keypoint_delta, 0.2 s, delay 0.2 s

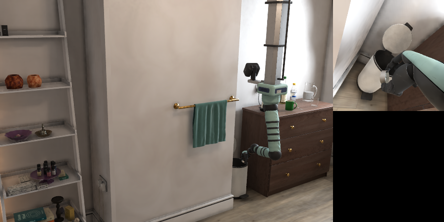R 732 1244 3016, -4 98 18, -26 -18 95, 19, tips 15 23 124, 23 70 126, 5 45 62, -12 43 56, -28 40 51. Base. Camera 1703, 0 25 97, 100 -1 0

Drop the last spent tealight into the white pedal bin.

R506507590498496522509500494t502511498i499488497m500500500r500500500l500500500 B500500500
